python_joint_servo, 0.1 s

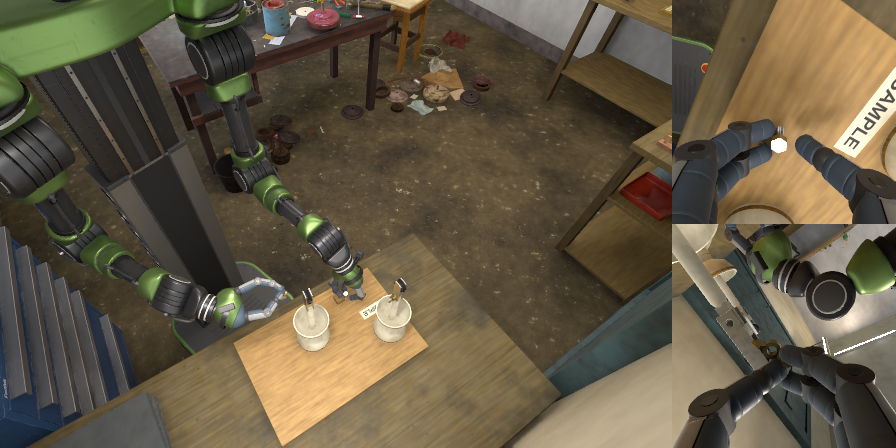R joints -10 -27 127 29 -30 -100, 447 -14 1075, 46 89 0, -80 42 43, 0, tips 0 -5 145, 12 5 146, -12 3 145. L joints -9 -4 103 -11 -61 -162, 504 175 850, 0 -1 -100, 99 13 0, 18, tips 0 18 145, 12 -16 147, -12 -17 147. Torso joints 690. Base. Camera 826 -237 1890, -40 45 -80, 76 65 -1
right.servo_j([-0.183, -0.463, 2.219, 0.512, -0.531, -1.746])
right.gripper.move(0.000)
right.move_thumb(0.000, -0.005, 0.145)
right.move_index(0.012, 0.005, 0.146)
right.move_middle(-0.012, 0.003, 0.145)
left.servo_j([-0.151, -0.063, 1.799, -0.200, -1.066, -2.824])
left.gripper.move(0.018)
left.move_thumb(0.000, 0.018, 0.145)
left.move_index(0.012, -0.016, 0.147)
left.move_middle(-0.012, -0.017, 0.147)
torso.move(0.690)
base.move(0.000, 0.000, 0.000)

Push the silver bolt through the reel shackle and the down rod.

right.servo_j([-0.183, -0.463, 2.220, 0.511, -0.531, -1.745])
right.move_thumb(0.000, 0.005, 0.140)
right.move_index(0.012, -0.008, 0.139)
right.move_middle(-0.012, -0.002, 0.143)
left.gripper.move(0.009)
left.move_thumb(0.000, 0.013, 0.145)
left.move_index(0.012, -0.010, 0.147)
left.move_middle(-0.012, -0.012, 0.147)
